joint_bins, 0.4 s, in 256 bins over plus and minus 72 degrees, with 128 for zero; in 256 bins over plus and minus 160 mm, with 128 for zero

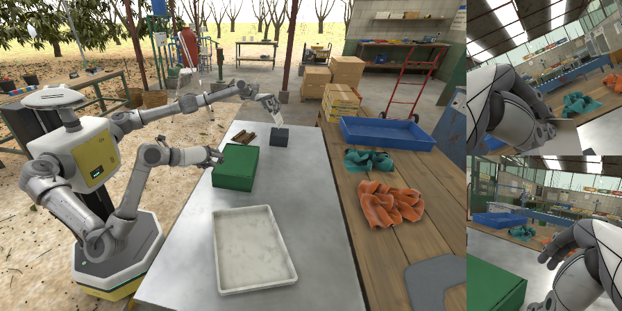R joints 60 29 -19 112 43 -79 53, 715 -47 210, 27 56 -78, 89 16 42, 56, tips 13 15 134, 26 87 136, 7 86 136, -11 44 71. L joints 84 56 -43 27 106 -42 -27, 911 544 204, 58 -25 -77, -80 0 -60, 0, tips 18 -44 133, 25 -54 135, 7 -64 134, -11 -47 60. Torso joints 481. Base. Camera 956 -680 679, -20 81 -55, 97 23 -1

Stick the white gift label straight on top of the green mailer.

128 128 128 128 128 128 128 138 128 128 128 128 128 128 128 128 128 128 128 128 117 150 106 179 121 149 171 0 128 129 128 129 127 128 129 128 128 128 128 129 128 128 128 128
